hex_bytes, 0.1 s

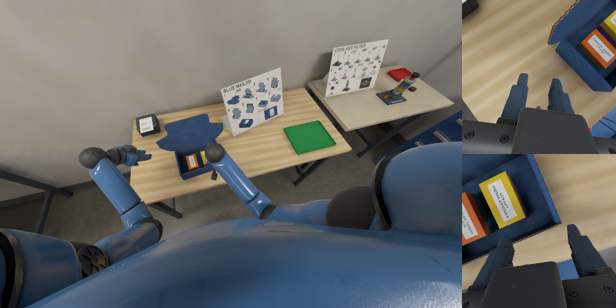R -71 704 368, -5 93 35, 99 0 12, 74. L -413 650 366, 27 82 51, 86 4 -52, 30. Base. Head -10 60. Camera 826, 0 87 50, 100 0 0

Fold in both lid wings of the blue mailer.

8C38887EB8D086B69637D89B7D87FB74D88095CADD800800800800800
